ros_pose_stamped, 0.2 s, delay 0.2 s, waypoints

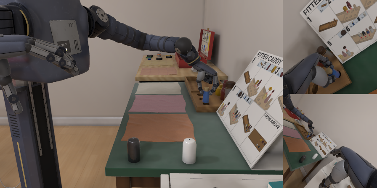R 359 -341 1032, 29 41 -87, 50 71 50, 96, tips 15 -12 123, 21 106 124, 4 106 125, -13 107 122, -28 104 102. L 515 394 836, 0 0 -100, -93 -37 0, 21, tips 15 -27 124, 24 -61 126, 7 -63 125, -10 -43 56, -22 -42 51. Base. Camera 715 -664 1150, -42 86 -29, 90 43 -3
right_pose: {position: {x: 0.3591, y: -0.3414, z: 1.0316}, orientation: {x: 0.289, y: 0.922, z: 0.246, w: 0.078}}
right_gripper: {position: 0.0960}
right_thumb: {thumb_x: 0.0150, thumb_y: -0.0120, thumb_z: 0.1231}
right_index: {index_x: 0.0211, index_y: 0.1057, index_z: 0.1242}
right_middle: {middle_x: 0.0040, middle_y: 0.1063, middle_z: 0.1253}
right_ring: {ring_x: -0.0125, ring_y: 0.1067, ring_z: 0.1216}
right_little: {little_x: -0.0281, little_y: 0.1044, little_z: 0.1022}
left_pose: {position: {x: 0.5148, y: 0.3935, z: 0.8356}, orientation: {x: 0.829, y: -0.560, z: -0.001, w: 0.002}}
left_gripper: {position: 0.0205}
left_thumb: {thumb_x: 0.0152, thumb_y: -0.0267, thumb_z: 0.1245}
left_index: {index_x: 0.0242, index_y: -0.0613, index_z: 0.1262}
left_middle: {middle_x: 0.0066, middle_y: -0.0631, middle_z: 0.1251}
left_ring: {ring_x: -0.0099, ring_y: -0.0427, ring_z: 0.0558}
left_little: {little_x: -0.0219, little_y: -0.0419, little_z: 0.0510}
base: {forward: 0.0000, left: 0.0000, turn_left: 0.000}

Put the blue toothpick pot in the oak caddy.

right_pose: {position: {x: 0.3591, y: -0.3415, z: 1.0316}, orientation: {x: 0.292, y: 0.921, z: 0.245, w: 0.079}}
left_pose: {position: {x: 0.5174, y: 0.3923, z: 0.8294}, orientation: {x: 0.829, y: -0.560, z: -0.001, w: 0.002}}
left_gripper: {position: 0.0063}
left_thumb: {thumb_x: 0.0166, thumb_y: -0.0415, thumb_z: 0.1207}
left_index: {index_x: 0.0225, index_y: -0.0525, index_z: 0.1233}
left_middle: {middle_x: 0.0062, middle_y: -0.0586, middle_z: 0.1233}
left_ring: {ring_x: -0.0100, ring_y: -0.0430, ring_z: 0.0556}
left_little: {little_x: -0.0216, little_y: -0.0419, little_z: 0.0512}
